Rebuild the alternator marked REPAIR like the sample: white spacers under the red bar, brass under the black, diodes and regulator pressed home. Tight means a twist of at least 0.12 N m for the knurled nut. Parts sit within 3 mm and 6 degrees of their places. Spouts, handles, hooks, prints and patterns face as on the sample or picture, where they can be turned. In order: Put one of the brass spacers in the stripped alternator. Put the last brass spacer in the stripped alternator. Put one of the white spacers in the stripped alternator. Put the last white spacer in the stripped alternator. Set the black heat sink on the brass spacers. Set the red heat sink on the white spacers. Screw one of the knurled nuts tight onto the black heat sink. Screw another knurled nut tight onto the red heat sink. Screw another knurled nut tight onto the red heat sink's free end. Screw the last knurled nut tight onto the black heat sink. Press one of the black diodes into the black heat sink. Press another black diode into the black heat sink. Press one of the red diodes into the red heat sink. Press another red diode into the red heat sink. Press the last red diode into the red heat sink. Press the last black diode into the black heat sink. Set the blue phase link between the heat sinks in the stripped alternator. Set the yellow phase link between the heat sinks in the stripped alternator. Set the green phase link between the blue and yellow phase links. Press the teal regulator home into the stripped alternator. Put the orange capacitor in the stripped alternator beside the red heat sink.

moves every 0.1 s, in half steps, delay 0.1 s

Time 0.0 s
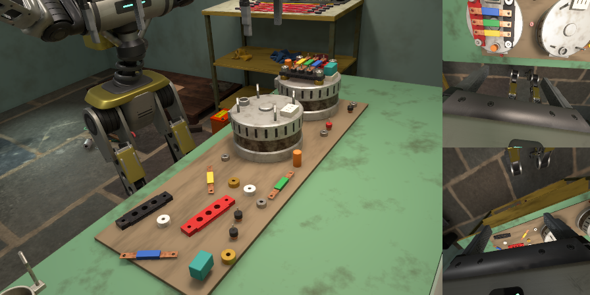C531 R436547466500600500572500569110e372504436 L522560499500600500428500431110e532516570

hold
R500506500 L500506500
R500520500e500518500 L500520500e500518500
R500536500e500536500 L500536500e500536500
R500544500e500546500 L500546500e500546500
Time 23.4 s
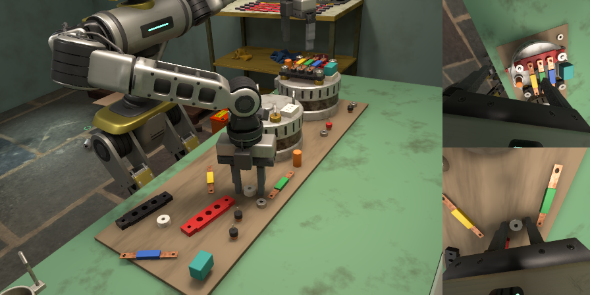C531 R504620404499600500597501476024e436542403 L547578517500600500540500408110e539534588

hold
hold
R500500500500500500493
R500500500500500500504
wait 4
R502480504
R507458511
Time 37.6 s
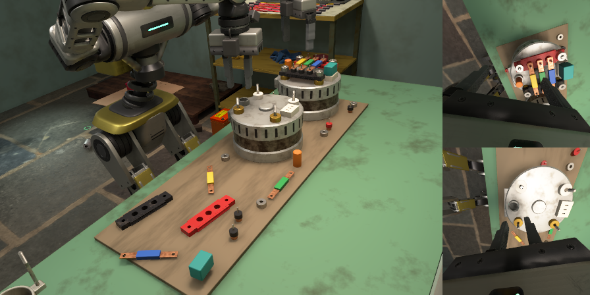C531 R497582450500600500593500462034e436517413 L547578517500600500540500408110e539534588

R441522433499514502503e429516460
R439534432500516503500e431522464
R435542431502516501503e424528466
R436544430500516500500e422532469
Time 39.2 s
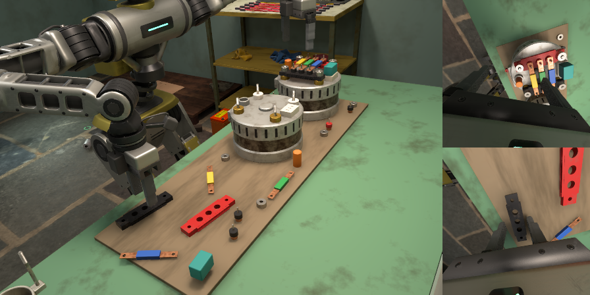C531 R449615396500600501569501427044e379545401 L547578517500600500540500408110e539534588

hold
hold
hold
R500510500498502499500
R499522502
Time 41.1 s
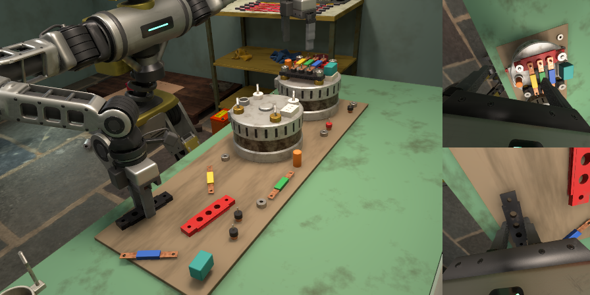C531 R449620395500600500568500427032e379546401 L547578517500600500540500408110e539534588

R500498500
R505482504500502500500
R514466511500506500500
R538456529500522500500
R561452545500538500500
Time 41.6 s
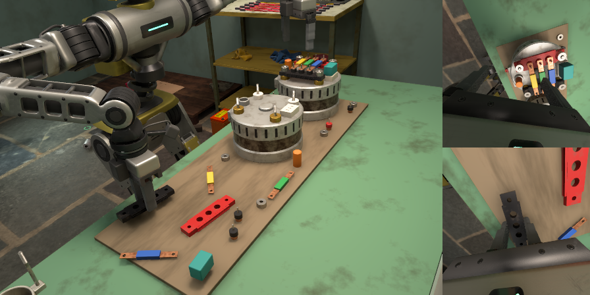C531 R454613400500600500559500419032e382544400 L547578517500600500540500408110e539534588

R576450555500548500500
R580452560500552500500
R580452560500554500500
R580452560501552498500
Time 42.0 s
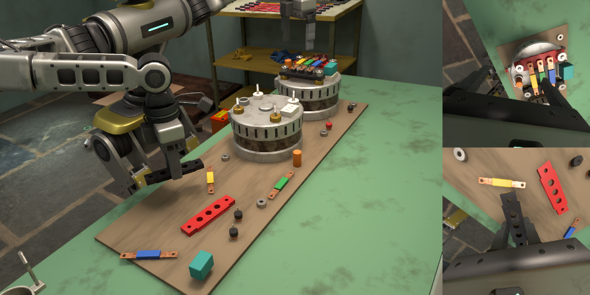C531 R471602413500600499524500403032e400536398 L547578517500600500540500408110e539534588

R581452559501552498500
R580452560500554500500
R580452560500554500500
R580454560500552500500e586458531
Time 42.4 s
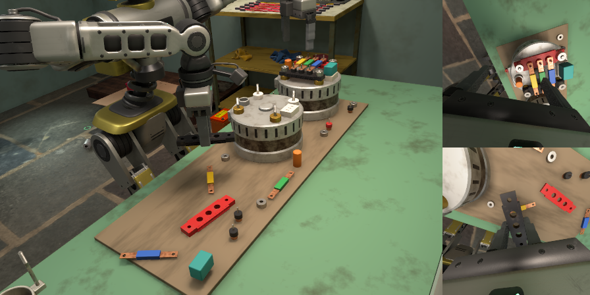C531 R489592426499600500485500401032e419529401 L547578517500600500540500408110e539534588

R580454557501552498500e584458540
R580452557500552497500
R577458558498550499500
R571468553500544500500
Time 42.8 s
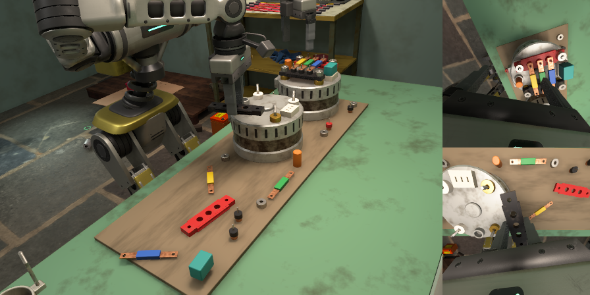C531 R504583437500600499453499412032e437521411 L547578517500600500540500408110e539534588

R549490538500530500500
R528508520501516498500
R512510507
hold
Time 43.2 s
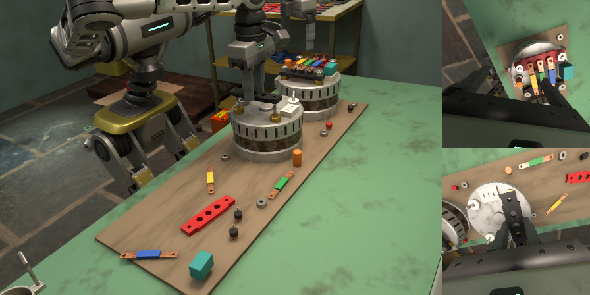C531 R511583443500600500440500420032e445520416 L547578517500600500540500408110e539534588

hold
hold
R498508499
R497516500
R497524500
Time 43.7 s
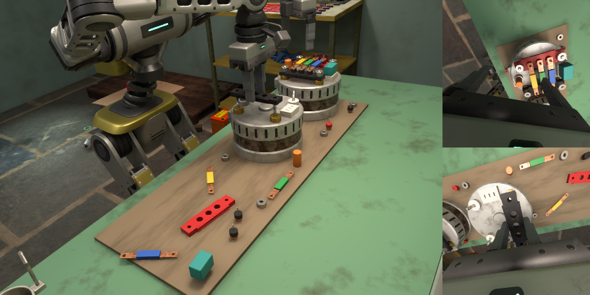C531 R511585443500600500441500419032e445521415 L547578517500600500540500408110e539534588

R498528499
R500528500
R500524500
R500516500
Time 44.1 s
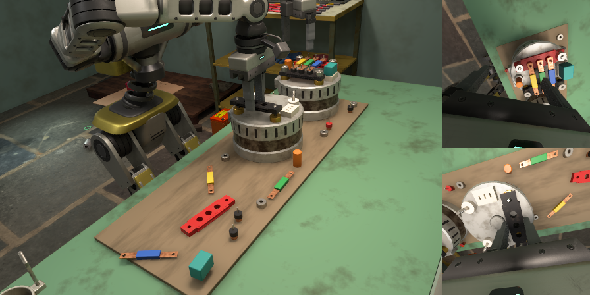C531 R511591443500600500441500420032e445523415 L547578517500600500540500408110e539534588

hold
hold
R500500500500500500510
R500500500500500500506
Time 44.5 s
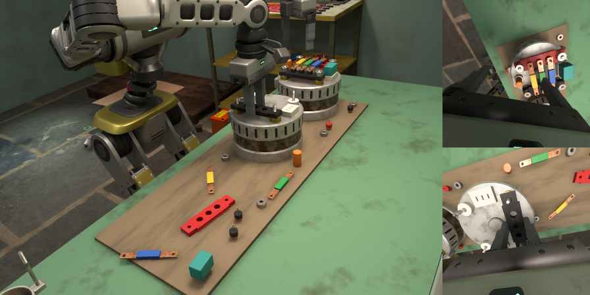C531 R511591443500600500441500419042e446524415 L547578517500600500540500408110e539534588

hold
hold
R500496500
R500482500
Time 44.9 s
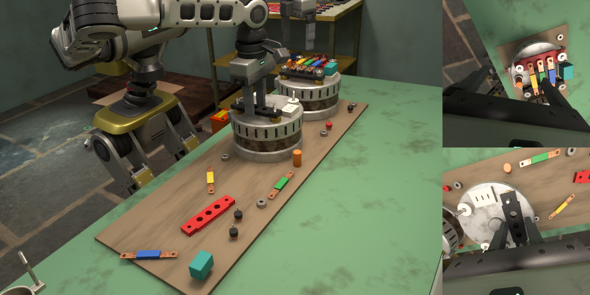C531 R511591443500600500441500419038e446524415 L547578517500600500540500408110e539534588

R498466496500498500500
R491460482500490500500
R481466466500480500500
R469482441500462500500
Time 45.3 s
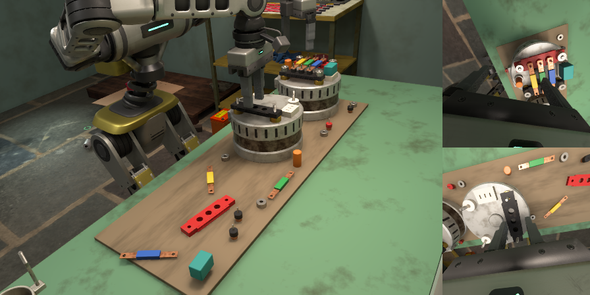C531 R509584439500600500447500415038e442521413 L547578517500600500540500408110e539534588

R458500422500446500503
R453518412500438500500e439522461
R453532412499434502500e441526465
R453542415497434500500e444534467
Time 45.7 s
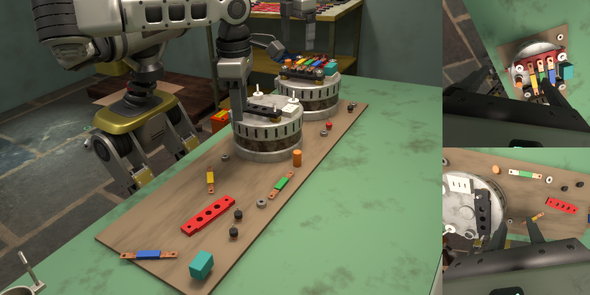C531 R498588419500600500495500400041e429526405 L547578517500600500540500408110e539534588

R455548416500434500500e444538470
R456550415500432500500
R458550416500432500503
R456550418500434500500
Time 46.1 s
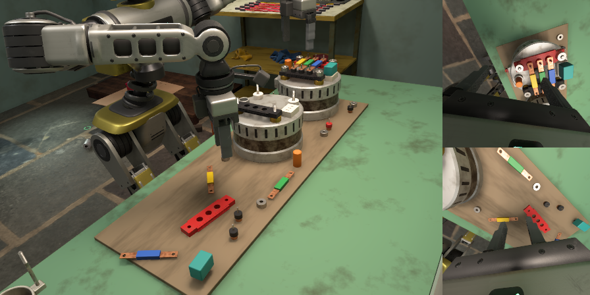C531 R489599400500600501543500410044e418535399 L547578517500600500540500408110e539533588

R458550422500436500500
R467554436498450499500
R477558455497466500500
R488552477499482502500
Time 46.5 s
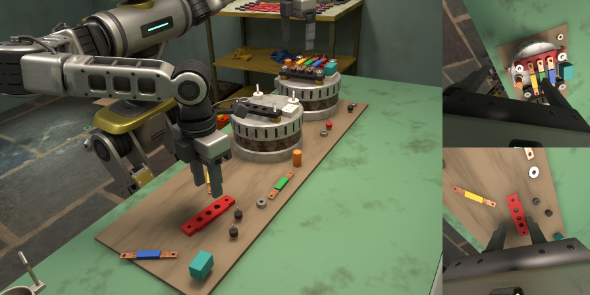C531 R482611388500600500570500428044e412542397 L547578517500600500540500408110e539533588

R495542493500494500500
R500524500
hold
hold
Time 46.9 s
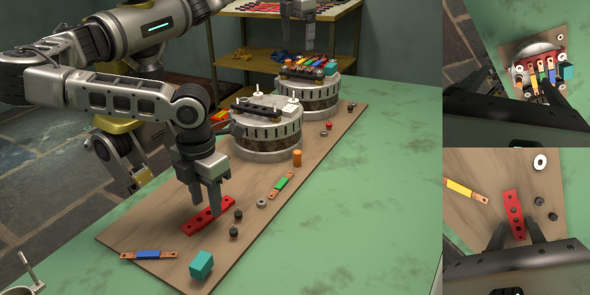C531 R482615388500600500571500429044e412544397 L547578517500600500540500408110e539533588

hold
R499510502
R500522503e507498501
R500526500e507500501
R501520498e506508499
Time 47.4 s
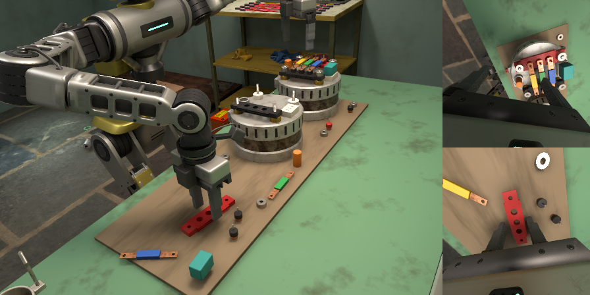C531 R482619388500600500571500429044e413544397 L547578517500600500540500408110e539534588

R500514500
hold
hold
R500500500500500500482
hold
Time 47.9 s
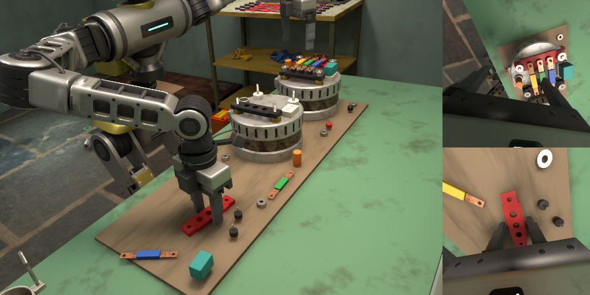C531 R482620388500600500571500429032e413545397 L547578517500600500540500408110e539533588

hold
hold
R500500500500500500492
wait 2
R503482505
R507464514500504500500
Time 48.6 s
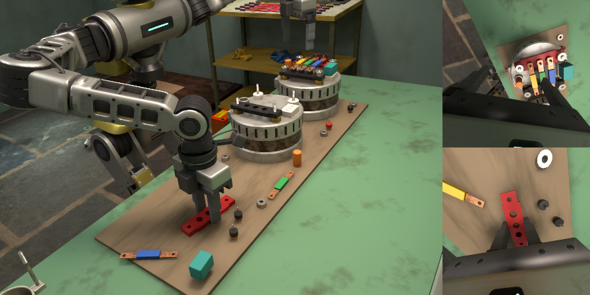C531 R482619388500600500571500429032e413545397 L547578517500600500540500408110e539533588

R521448535500520500500
R533442558500536500500
R543438571500544500500
R544440575502546501500
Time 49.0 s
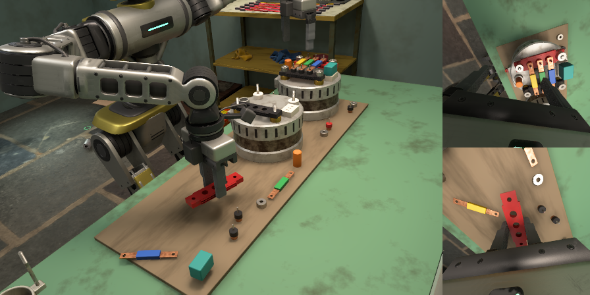C531 R489607399501600500553500415032e417539398 L547578517500600500540500408110e539533588

R543440574502546501500e547460518
R544440575500546500500
R543440577500548500500
R544440575500548500500
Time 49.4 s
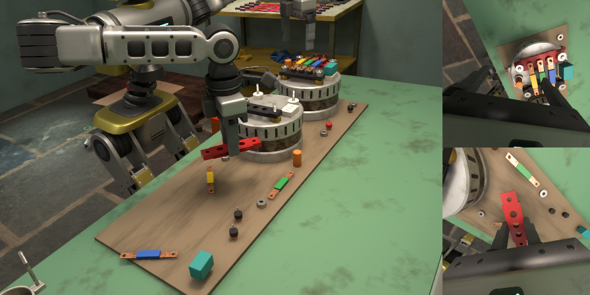C531 R498594416500600500520500402032e428531402 L547578517500600500540500408110e539534588

R544442575500548500500
R546446579500546500500
R548460583500546500500
R553476587501548498500e562472548
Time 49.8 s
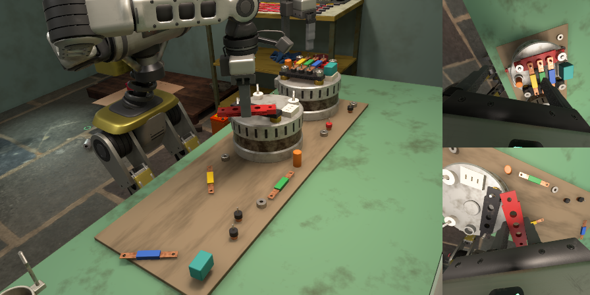C531 R508583433499600500485500401032e440524411 L547578517500600500540500408110e539534588

R553488590501548498500e564476555
R553494590500546500500
R550496587500544500500
R546498579501540498500
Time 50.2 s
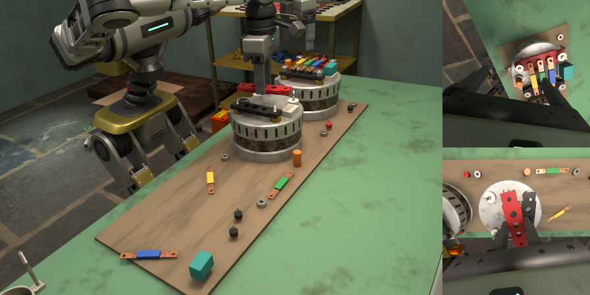C531 R520581455499600500449500414032e454520423 L547578517500600500540500408110e539534588

R534506556501528498500
R519514534500514500500
R509510515
hold
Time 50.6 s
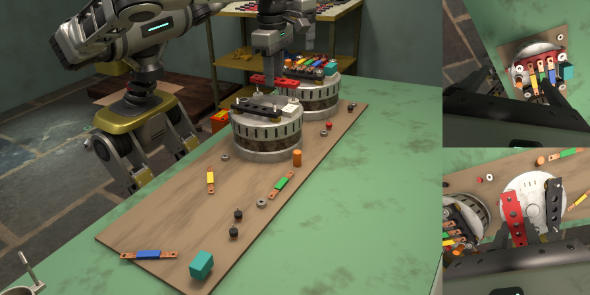C531 R524583461500600500441500419032e460521430 L547578517500600500540500408110e539533588

hold
hold
hold
R500510497501500498500
R500518497
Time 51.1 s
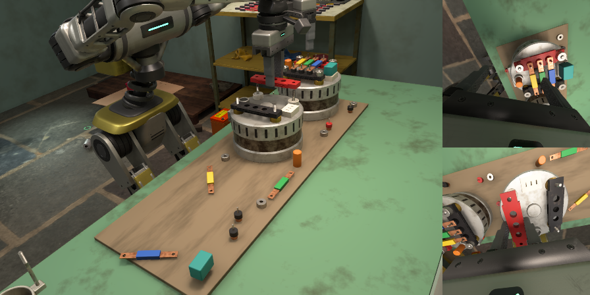C531 R524584461500600500441500419032e460521430 L547578517500600500540500408110e539534588

R500524497
R500526500
R500528500
R500526500
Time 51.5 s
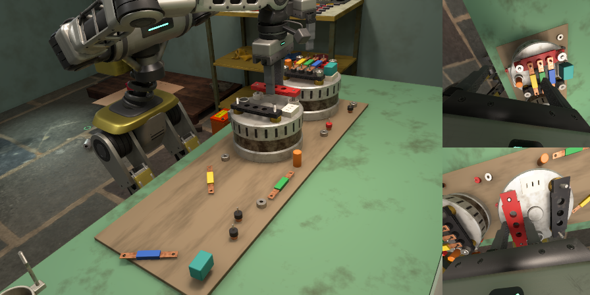C531 R524590461500600500441501419032e460524429 L547578517500600500540500408110e539534588

R500518500
hold
hold
hold
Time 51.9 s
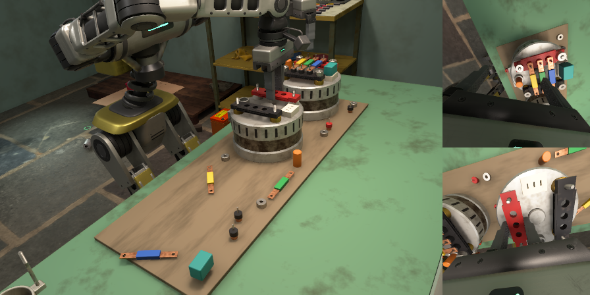C531 R524591461500600500441501419032e460525428 L547578517500600500540500408110e539534588

R500502500500502500510
R500502500500502500505
R500500500500500500500
hold
R500490500
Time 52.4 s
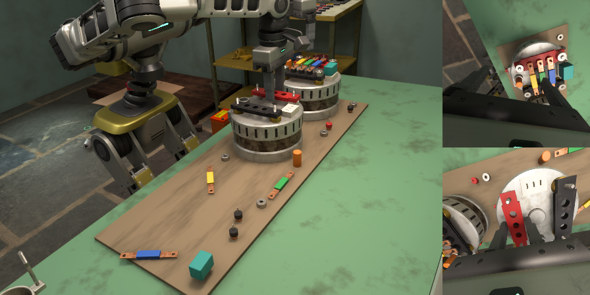C531 R524592461500600500441500420037e460525428 L547578517500600500540500408110e539534588

R500474500
R498460490500494500500
R495456475500484500500
R488460451500466500500
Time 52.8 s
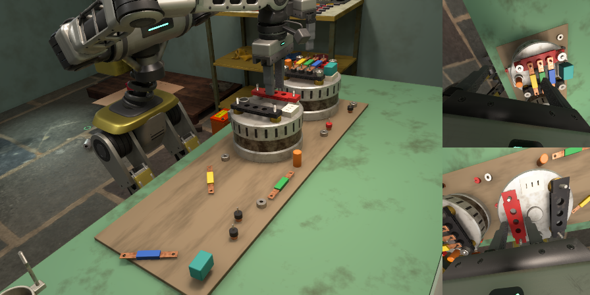C531 R524584458500600500445500416037e458522428 L547578517500600500540500408110e539534588

R483470426500444500500
R480482408500430500500
R477492401500426500500
R476500403500424500500
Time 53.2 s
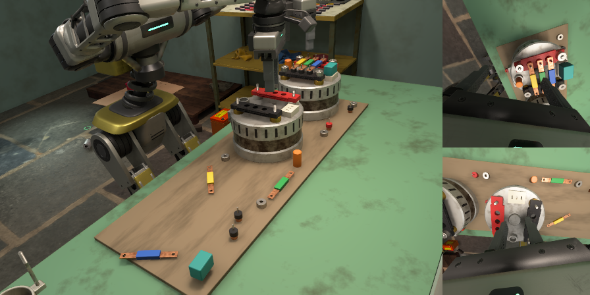C531 R520580443500600501483501401037e450524418 L547578517500600500540500408110e539534588

R478510404500424500500e464518462
R480526408500424500497
R480546417497424500500
R481562422497422500500
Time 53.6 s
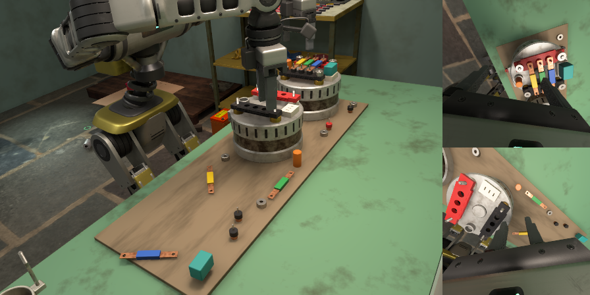C531 R515584422500600501538501408034e443530410 L547578517500600500540500408110e539533588

R483568426500422500500
R483570429500422500500
R483570429500422500500
R483570432500424500500
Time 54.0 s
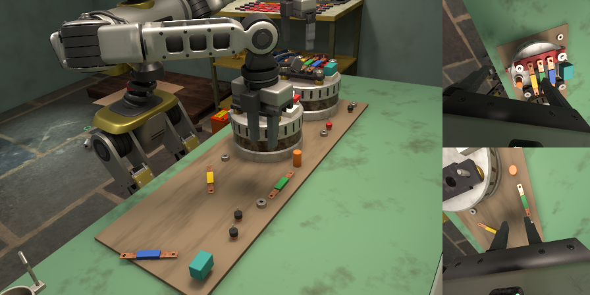C531 R511600405499600501587501450034e440540405 L547578517500600500540500408110e539533588

R485570433498426499500
R489562447498442499500
R493548468500470500500
R497528487500490500500
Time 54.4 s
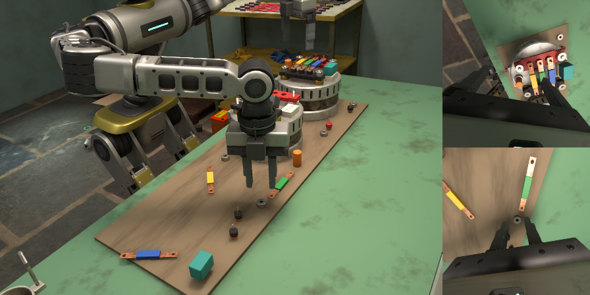C531 R509612394500600501599500487034e438548404 L547578517500600500540500408110e539533588

R500512497
hold
hold
hold
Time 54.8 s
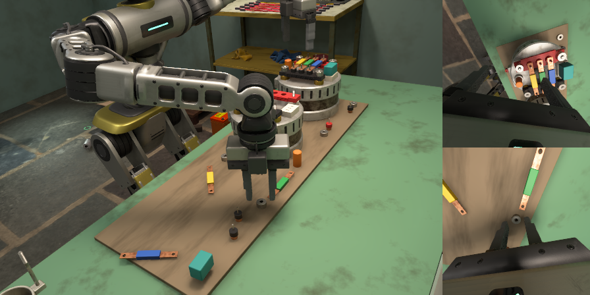C531 R509615393500600500599500489034e438549404 L547578517500600500540500408110e539533588

R500510503
R502520504498498499500
R500524503
R500520500
R500512500
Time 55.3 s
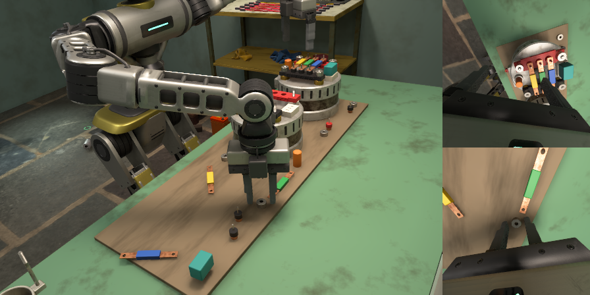C531 R509619394500600500599500490034e438551404 L547578517500600500540500408110e539533588

hold
R500500500
R500500500500500500480
hold
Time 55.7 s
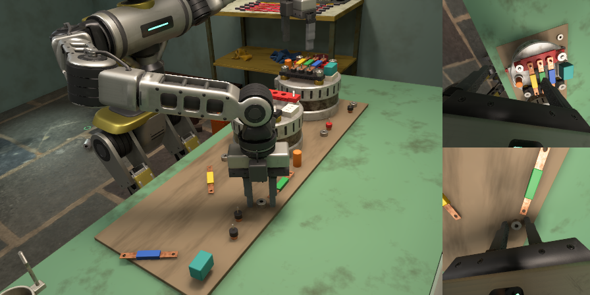C531 R509620394500600500599500490022e438551404 L547578517500600500540500408110e539533588

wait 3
R500500500500500500494
hold
hold
R500482503
R504462508500496500500
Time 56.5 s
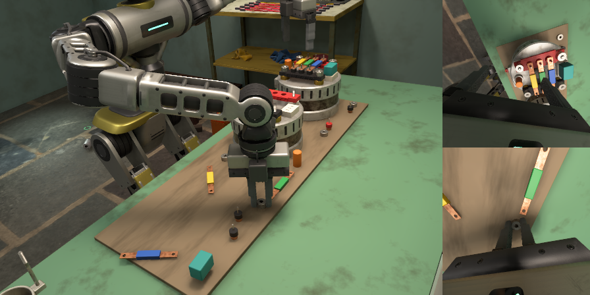C531 R509619394500600500599500490018e438550404 L547578517500600500540500408110e539533588

R508444525500470500500e500466503
R514436545499440502500
R517436558499424502500
R519438562500420500500
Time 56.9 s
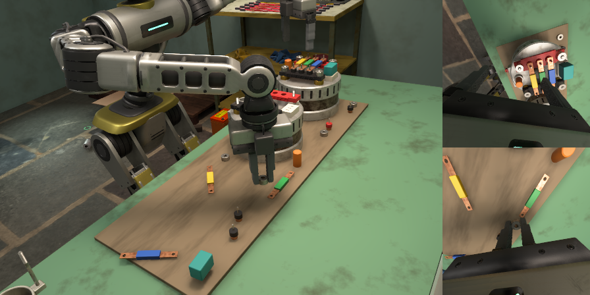C531 R512604404500600499594500534018e440543405 L547578517500600500540500408110e539533588

R518440564502420501500
R518440564502420501500
R519440565500420500500
R518442564500420500500
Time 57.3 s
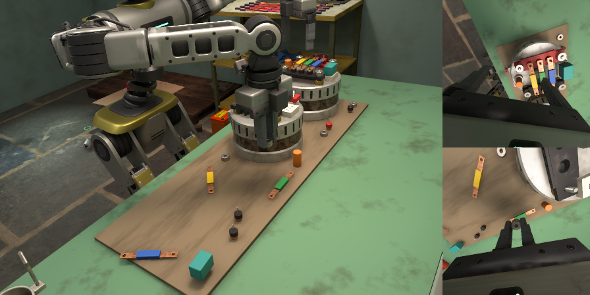C531 R515593416500600500564500577018e443538408 L547578517500600500540500408110e539533588

R519442562500420500500
R520446563500420500500
R519460562500428500500e525478526
R516478557500442500500
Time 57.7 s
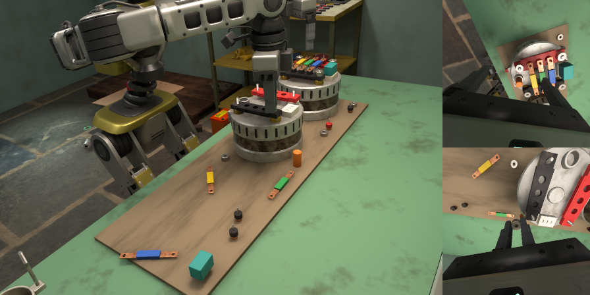C531 R519582430500600500511500599018e449533413 L547578517500600500540500408110e539533588

R511500537500462500500
R506514521502480501500
R504514508
hold
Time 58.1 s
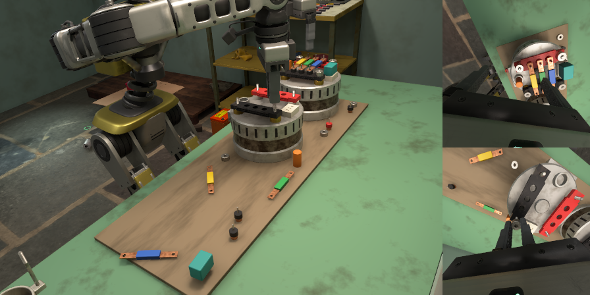C531 R521583436500600500492500600018e452534415 L547578517500600500540500408110e539534588

hold
hold
R500508497498500499500
R500516497
R500518497
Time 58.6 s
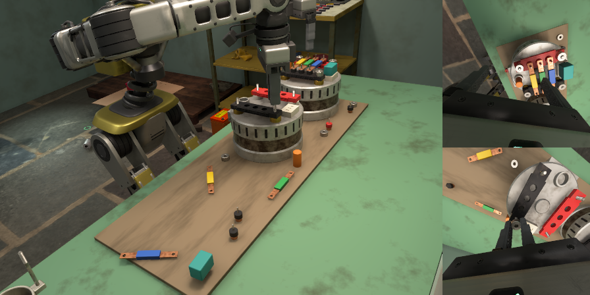C531 R521585435501600500492501600018e452534415 L547578517500600500540500408110e539534588

R501516498
R500516500
R500514500
R501508498
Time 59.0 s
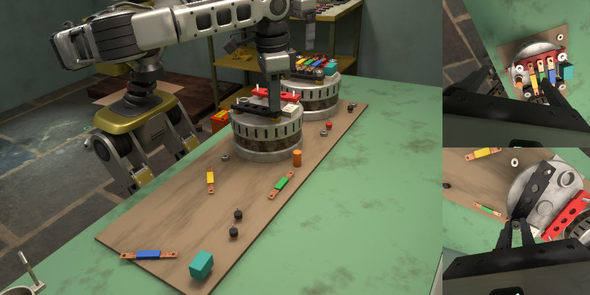C531 R521588435501600500492500600018e452536414 L547578517500600500540500408110e539534588

hold
hold
R501506498500546500500
R501506498500590500500
R501506498500608500500
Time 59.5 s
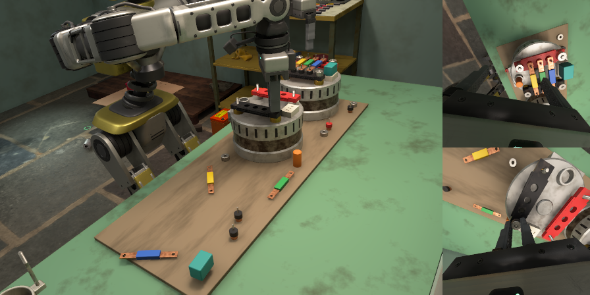C531 R521588435500600500515500599018e452535415 L547578517500600500540500408110e539534588

R500506497500610500500e500488503
R500506497500610500500
R500506497500610500500
R500506497500610500500
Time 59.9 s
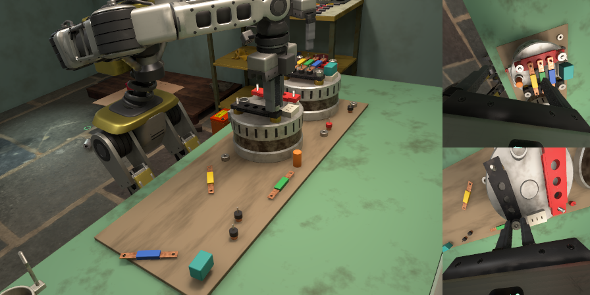C531 R521588436500600499581500558018e452533415 L547578517500600500540500408110e539533588

R500506497500610500500
R500506497500610500500e497488503
R498506496500610500500
R498506496500610500500
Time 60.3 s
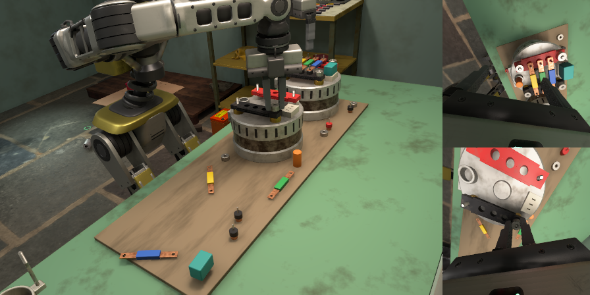C531 R521588436500600500596500472018e452531416 L547578517500600500540500408110e539533588

R497506497500610500500
R497506497500610500500e497486503
R497506497500608500500
R497506497500608500500
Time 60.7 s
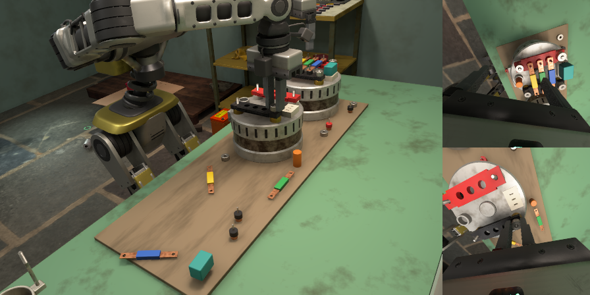C531 R521588436500600500554500416018e452528417 L547578517500600500540500408110e539533588

R497506497500610500500
R496506499502610501500
R496504499502610501500e498480509
R496504499502610501500
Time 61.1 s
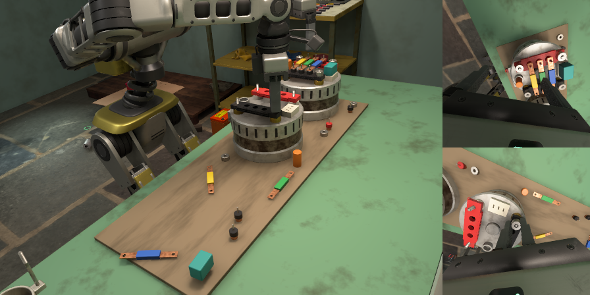C531 R521588435500600500467501405018e451525418 L547578517500600500540500408110e539533588

R497504500502610501500
R497504500502610501500
R497504500502608501500
R497504500502608501500
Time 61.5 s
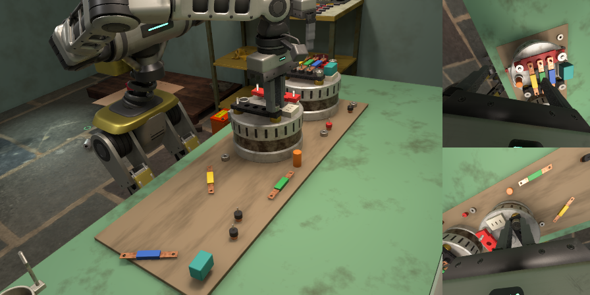C531 R521588435501600500414501450018e451521420 L547578517500600500540500408110e539533588

R497504500502610501500
R499504502502610501500e502478517
R499504502502610501500
R499504502502610501500
